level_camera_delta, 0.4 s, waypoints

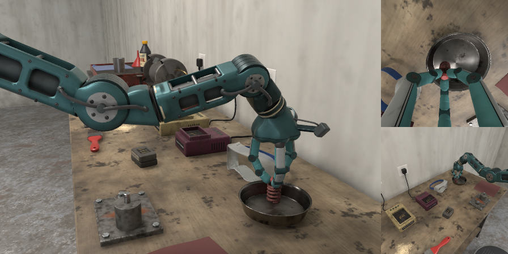R 176 323 658, 5 100 2, -86 5 -50, 12, tips 0 -14 152, 12 7 152, -12 7 152. Camera 393, 0 30 95, 100 1 0

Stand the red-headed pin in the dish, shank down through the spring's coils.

R500500500500499500505t500497500i503501500m497501500
